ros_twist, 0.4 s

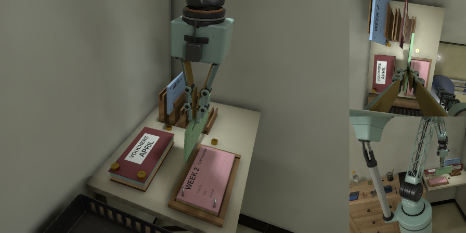R 575 -441 166, 1 -2 -100, -100 -1 -1, 7. Camera 423 61 510, 33 -76 -57, -92 -40 1

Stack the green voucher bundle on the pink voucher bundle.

twist: {linear: {x: -0.030, y: 0.173, z: 0.028}, angular: {x: 0.03, y: 0.18, z: -0.62}}
gripper: {position: 0.000}
